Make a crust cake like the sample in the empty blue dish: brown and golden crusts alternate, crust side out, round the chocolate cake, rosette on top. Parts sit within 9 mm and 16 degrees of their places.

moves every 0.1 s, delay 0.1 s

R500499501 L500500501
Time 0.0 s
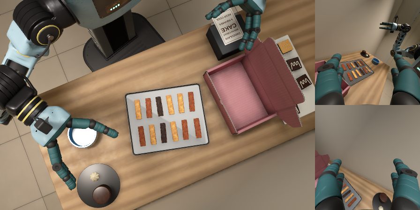C583 R464658246573529439437496423112t519434631i519566631m481566631r481434631e387709280 L549693328441507420424464553112t519566631i519434631m481434631r481566631e541740413

R500496501 L500497501
R499490501e500490500 L499490501e501491500
R499481502e500482500 L499481501e501482500
R499473502e500474500 L499473502e501475500
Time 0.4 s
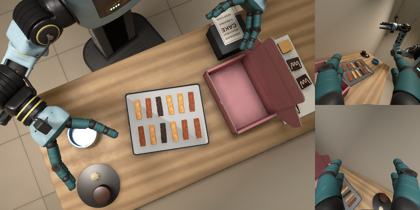C583 R464656245573529439437496423112t519434631i519566631m481566631r481434631e387707280 L549691328441507420424464553112t519566631i519434631m481434631r481566631e542739413

R500471502e500472499 L500472502e501473499
R500474501e500475501 L500474502e499474500
R500482501e501484502 L500482501e497479501
hold
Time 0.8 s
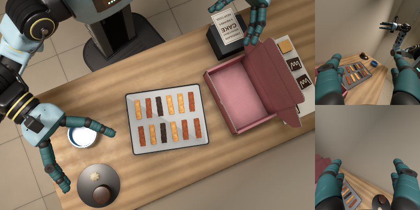C583 R464646246573529439437496423112t519434631i519566631m481566631r481434631e387698279 L549682329441507420424464553112t519566631i519434631m481434631r481566631e542730413

hold
hold
hold
R503504502501500502500t500511500i500490500m500490500r500510500 L500502500503499499500t500489500i500511500m500511500r500489500
R508511502504500504500t500512500i500488500m500488500r500512500 L500506499508498498500t500488500i500512500m500512500r500488500
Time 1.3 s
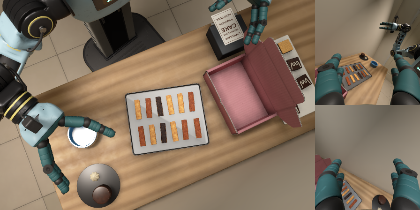C583 R464645246573529439437496423112t519434631i519566631m481566631r481434631e387696280 L549681328441507420424464553112t519566631i519434631m481434631r481566631e541727413

R517525503508501508500t500511500i500489500m500489500r500511500 L500514495517496495500t500489500i500512500m500512500r500488500
R525537503512501512500t500510499i500490499m500490499r500510499 L500522492526493493500t500489500i500511500m500511500r500489500
R532546504515501515500t500511500i500489500m500489500r500511500 L500527490531490492500t500489500i500511500m500511500r500489500
R533549504516502516500t500510500i500489500m500489500r500511500 L500528490532488491500t500489500i500511500m500511500r500489500
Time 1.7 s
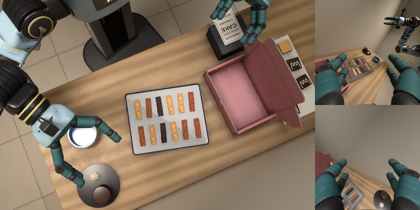C583 R469653246570540441437497423090t519448631i519553631m481553631r481447631e385692279 L549685326445524420420459544090t519553631i519447631m481447631r481553631e547725416

R530549504515502515500t500503500i500495500m500495500r500505500 L500525491528488491500t500489500i500511500m500511500r500489500e533478500
R524546503513502513500t500503500i500497500m500497500r500503500e493452492 L500522492524488491500t500489500i500511500m500511500r500489500
R520545502512502512500t500503500i500497500m500497500r500503500e515486485 L499520492522488492500t500489500i500511500m500511500r500489500
R523552502513502512500t500502500i500498500m500498500r500502500e538519478 L499522491523486491500t500488500i500511500m500511500r500489500
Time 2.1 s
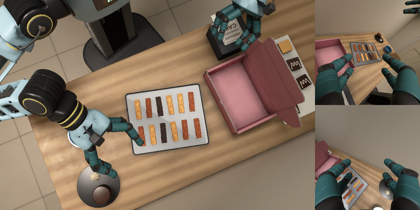C583 R480671247560562449435499424073t519456631i519545631m481545631r481455631e380674277 L549695323460556428411458517063t519539631i519459631m481459631r481541631e558717417

R530562503514502515500t500503500i500495500m500495500r500505500e552535475 L499525489525484489500t500488500i500512500m500512500r500488500
R535573503515502517500t500499500i500499500m500499500r500501500 L500528488526481487500t500487500i500512500m500512500r500488500
R536580504515502518500t500499500 L499529488526479485500t500494500i500513500m500513500r500487500e526474462
R535583505515503517500 L498529488524478484500t500494499i500506499m500506499r500494499e526470460
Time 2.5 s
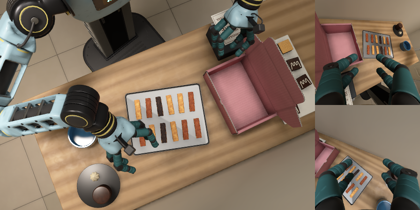C583 R489692247547578459433501426066t519459631i519541631m481541631r481459631e395683269 L549705319481579442406469489036t519524632i519472632m481472632r481528632e567710409

R533582505514503516500 L498528489522478484500t500498499i500503499m500503499r500497499e523468458
R526566505511502513500 L499523492517483486500t500494498i500505498m500505498r500495498e514476463
R518546504507502509500 L499516495511488490500t500499500i500503500m500503500r500497500e507484473
R509524503504501505500 L499508498506494495500t500498500i500505499m500505499r500495499
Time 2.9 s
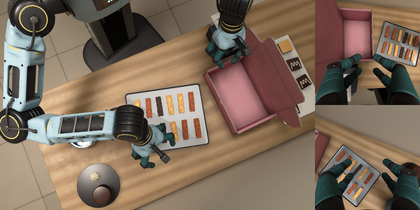C583 R500720248528592473430501428068t519457631i519542631m481542631r481458631e412694267 L549715315510593464409494459023t519519630i519479631m481479631r481521631e575700394

L498503501502497498500t500496499i500508498m500508498r500492498
Lt500501501i500500501m500500501r500500501
Lt500502501i500498501m500498501r500502501
hold
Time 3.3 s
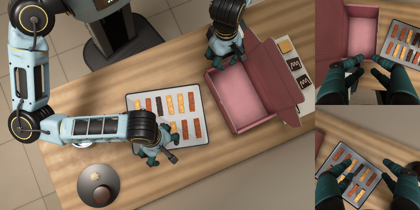C583 R503726249524594476430500429068t519457631i519542631m481542631r481458631e416696267 L549717314516594470411500454014t519515630i519485630m481485630r481515630e575699391

hold
B498498492
B493493476
B487489458
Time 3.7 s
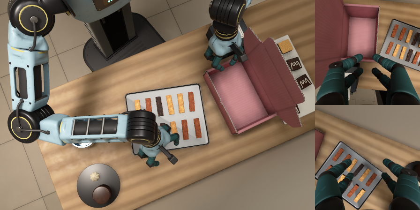C583 R502726248524594476429500429068t519457631i519542631m481542631r481458631e415696268 L549718314515594470411500454020t519518631i519482631m481482631r481518631e575699390

B483485445
R494499500 B481483437
B480482435
B482484439
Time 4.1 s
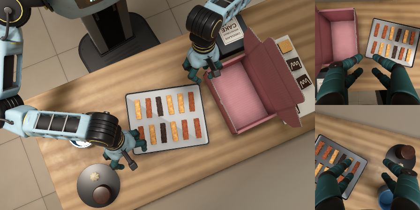C583 R473726245520594473420500441068t519457631i519542631m481542631r481458631e390696277 L529717303511594467405500468021t519519631i519482631m481482631r481518631e567699374

B485487449
B490491465
B495496483
hold
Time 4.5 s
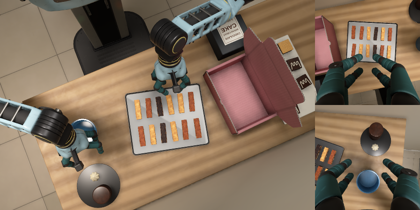C583 R443726246516594470412500453068t519457631i519542631m481542631r481458631e367696291 L508717295506594466401500483021t519519631i519482631m481482631r481518631e556699360

hold
hold
hold
hold
